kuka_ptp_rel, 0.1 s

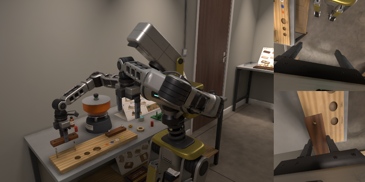R joints 92 76 -109 88 91 -73 12, 416 -466 134, 0 0 -100, -1 100 0, 45. L joints 116 8 -79 106 -61 96 -79, 276 -38 392, 0 0 -100, 0 100 0, 110. Torso joints 475. Base. Camera 820 655 773, -62 -72 -31, -75 66 -3

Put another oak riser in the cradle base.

R: PTP_REL {A1 -0.15, A2 0.02, A3 -0.04, A4 0.04, A5 -0.05, A6 0.19, A7 0.04}
R: GRIP(35.3)
